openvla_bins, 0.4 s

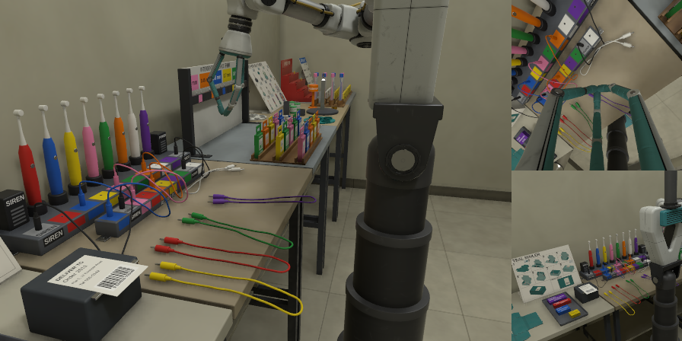R -82 -159 1054, -19 94 28, 98 21 -1, 0, tips 0 -5 200, 5 3 201, -5 4 200. Base. Camera 391, -1 -95 -31

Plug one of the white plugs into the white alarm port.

107 149 119 131 120 136 0 128 127 128 128 128 128 127 127 128 128 128 128
